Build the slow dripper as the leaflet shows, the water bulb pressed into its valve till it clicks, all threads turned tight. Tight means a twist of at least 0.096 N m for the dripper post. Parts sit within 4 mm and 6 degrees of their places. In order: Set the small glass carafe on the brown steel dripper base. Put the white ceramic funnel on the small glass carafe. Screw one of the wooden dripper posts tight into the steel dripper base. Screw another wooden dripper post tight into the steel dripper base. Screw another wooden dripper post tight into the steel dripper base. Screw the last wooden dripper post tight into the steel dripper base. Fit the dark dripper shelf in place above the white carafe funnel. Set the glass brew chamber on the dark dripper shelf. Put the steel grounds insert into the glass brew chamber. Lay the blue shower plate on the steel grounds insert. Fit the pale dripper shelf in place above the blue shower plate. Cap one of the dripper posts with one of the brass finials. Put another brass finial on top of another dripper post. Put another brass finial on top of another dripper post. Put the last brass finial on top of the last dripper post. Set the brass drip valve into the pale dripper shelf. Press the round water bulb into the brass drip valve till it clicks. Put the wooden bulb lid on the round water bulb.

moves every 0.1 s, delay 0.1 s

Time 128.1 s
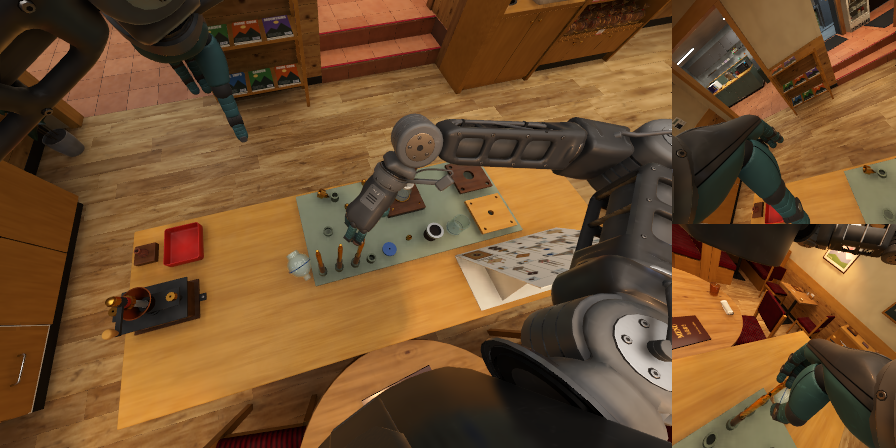C567 R518624298499600500429499430030t515524624i524570626m506570625r490540566e621575306 L462561320500600500552500414096t515512623i521394624m504394625r487393622e414541236 E469567

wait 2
R500510498t500503500i499497500m500499500
R501519495t501509499i499494499m500496499r500500498
R501525494t500504499i500497499m500498499r500500499
R501526497t500498500i500502500m501500500r500500501
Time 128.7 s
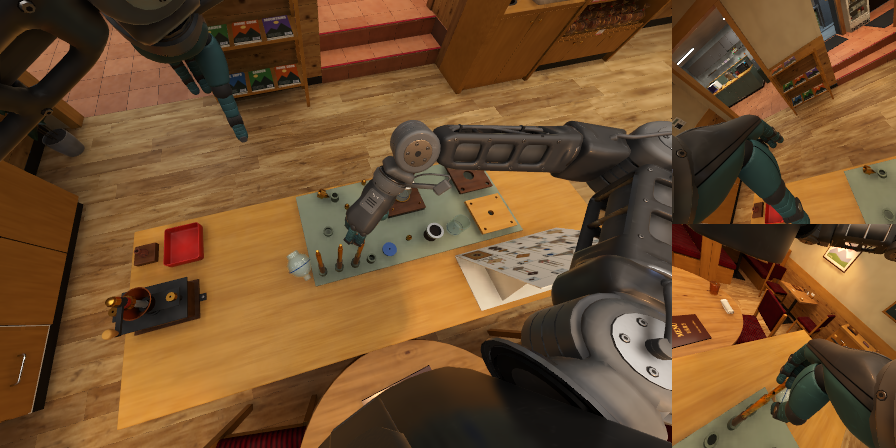C567 R518628297499600500429499430025t515527624i523567626m506568625r490540565e621576305 L462561320500600500552500414096t515512623i521394624m504394625r487393622e414541235 E469567

R501525498t499495501m500501501
R500521499m500501501r500500501
R500512499
R500504500
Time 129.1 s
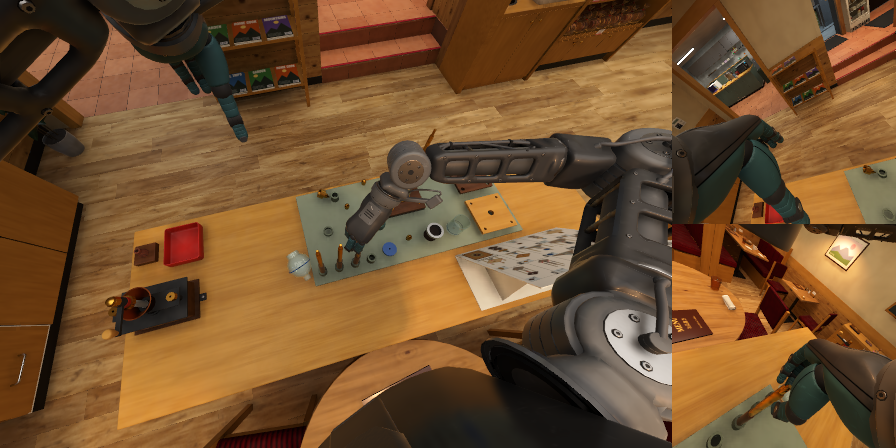C567 R518638296499600500429499430028t515525624i523568625m506568625r490540566e621578305 L462561320500600500552500414096t515512623i521394624m504394625r487393622e414541236 E469567

hold
hold
R500500500t500506500i500495500m500495500
hold
Rt500506500i500495500m500495500
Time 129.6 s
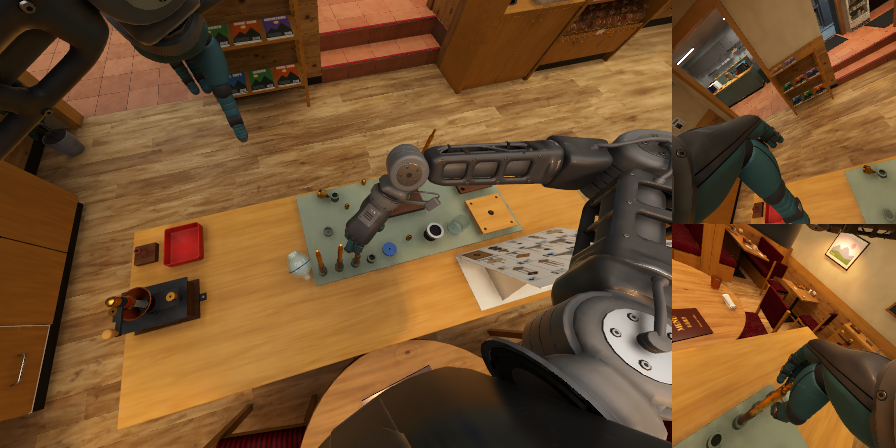C567 R518639296499600500429499430026t515526625i523567626m506567625r490540566e621579305 L462561320500600500552500414096t515512623i521394624m504394625r487393622e414541235 E469567

Rt500505500i500494500m500495500
Rt500505500i500495500m500495500
Rt500505500i500494500m500495500
Rt500505500i500494500m500495500
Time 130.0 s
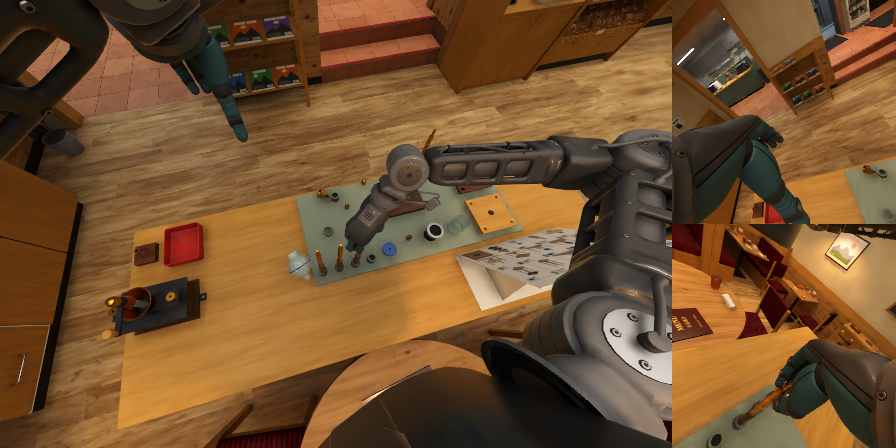C567 R518639296499600500429499430011t515534625i523560626m506560626r490540566e621579305 L462561320500600500552500414096t515512623i521394624m504394625r487393622e414541235 E469567

Rt500505500i500494500m500494500
Rt500503499i500498499m500499499
Rt501508497i499498498m500498498r500500498
Rt501512495i499496498m500496497r500500497
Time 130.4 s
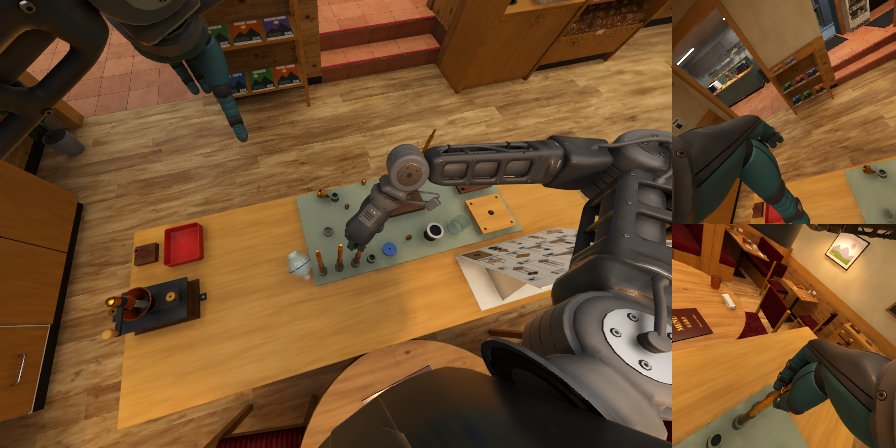C567 R518639296499600500429499430006t515535625i524556626m506557626r490540566e621579305 L462561320500600500552500414096t515512623i521394624m504394625r487393622e414541235 E469567

Rt501512496i499495498m500494497r500500497
Ri499494498r500500497
Rr500500497
R500498500r500500497
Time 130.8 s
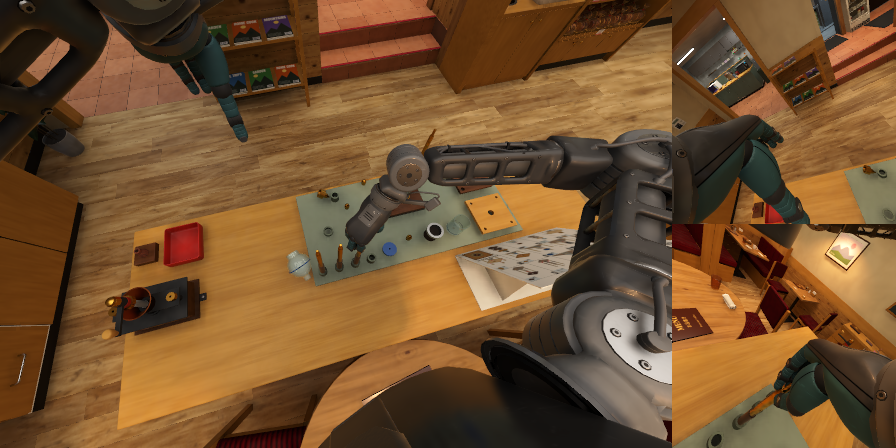C567 R518640296499600500429499430004t515537624i524556625m507557625r490540563e621579305 L462561320500600500552500414096t515512623i521394624m504394625r487393622e414541235 E469567

R500487500r500500497
R500474501
R503464503r500501497
R506461506499501499500
